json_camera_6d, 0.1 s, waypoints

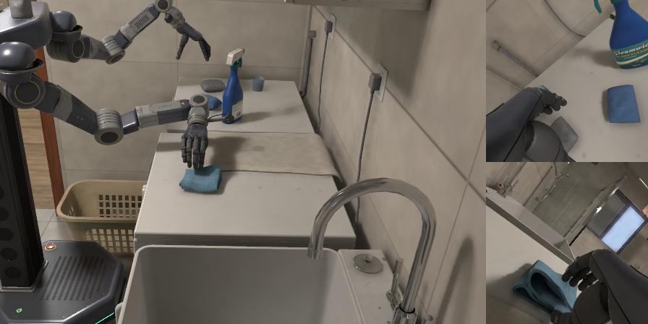R -131 12 1461, -3 99 -12, 5 -12 -99, 44, tips 15 17 124, 21 76 125, 4 76 125, -13 77 122, -27 79 110. L -204 -426 1969, -5 88 47, -100 -3 -6, 96, tips 15 12 123, 21 -106 124, 4 -106 125, -13 -107 122, -28 -104 102. Camera 744, 5 -88 -47
{"right": {"position": [-0.131, 0.012, 1.461], "rotation": [0.998, 0.038, 0.043, 0.048, -0.123, -0.991], "gripper": 0.044, "thumb": [0.015, 0.017, 0.124], "index": [0.021, 0.076, 0.125], "middle": [0.004, 0.076, 0.125], "ring": [-0.013, 0.077, 0.122], "little": [-0.027, 0.079, 0.110]}, "left": {"position": [-0.204, -0.426, 1.969], "rotation": [0.037, 0.474, -0.880, -0.998, -0.029, -0.058], "gripper": 0.096, "thumb": [0.015, 0.012, 0.123], "index": [0.021, -0.106, 0.124], "middle": [0.004, -0.106, 0.125], "ring": [-0.013, -0.107, 0.122], "little": [-0.028, -0.104, 0.102]}}

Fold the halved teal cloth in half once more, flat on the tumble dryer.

{"right": {"position": [-0.132, 0.012, 1.459], "rotation": [0.998, 0.036, 0.044, 0.049, -0.122, -0.991], "gripper": 0.044, "thumb": [0.015, 0.017, 0.124], "index": [0.021, 0.076, 0.126], "middle": [0.004, 0.076, 0.125], "ring": [-0.013, 0.076, 0.122], "little": [-0.027, 0.079, 0.110]}, "left": {"position": [-0.205, -0.426, 1.969], "rotation": [0.037, 0.475, -0.879, -0.998, -0.029, -0.057], "gripper": 0.096, "thumb": [0.015, 0.012, 0.123], "index": [0.021, -0.106, 0.124], "middle": [0.004, -0.106, 0.125], "ring": [-0.013, -0.107, 0.122], "little": [-0.028, -0.104, 0.102]}}
